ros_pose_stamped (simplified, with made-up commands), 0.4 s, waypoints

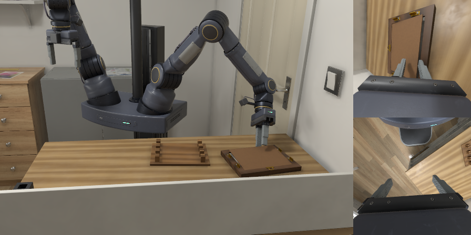R 369 -77 309, 0 0 -100, 0 100 0, 110. L 191 656 46, 59 13 -80, -65 -51 -57, 34. Base. Camera 1299 786 547, -86 -37 -35, -40 92 2
right_pose: {position: {x: 0.3693, y: -0.0770, z: 0.3085}, orientation: {x: 0.000, y: -1.000, z: 0.001, w: 0.001}}
right_gripper: {position: 0.1100}
left_pose: {position: {x: 0.1907, y: 0.6559, z: 0.0462}, orientation: {x: -0.835, y: 0.449, z: -0.241, w: 0.210}}
left_gripper: {position: 0.0342}
base: {forward: 0.0000, left: 0.0000, turn_left: 0.000}

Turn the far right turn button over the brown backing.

right_pose: {position: {x: 0.3690, y: -0.0770, z: 0.3086}, orientation: {x: 0.000, y: -1.000, z: 0.000, w: 0.000}}
left_pose: {position: {x: 0.1938, y: 0.6480, z: 0.0667}, orientation: {x: -0.786, y: 0.558, z: -0.176, w: 0.198}}
